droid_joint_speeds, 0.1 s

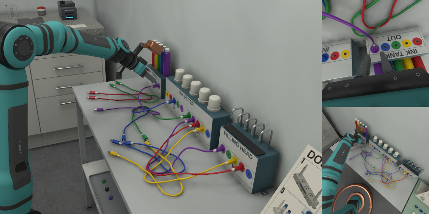R joints -44 6 106 -43 36 62, 669 469 103, 70 13 -70, -18 98 0, 26. Camera 240 -906 710, 29 84 -46, 95 -32 2

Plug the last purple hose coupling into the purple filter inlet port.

[0.13, -0.16, 0.17, 0.82, -0.40, -1.33, 0.76]
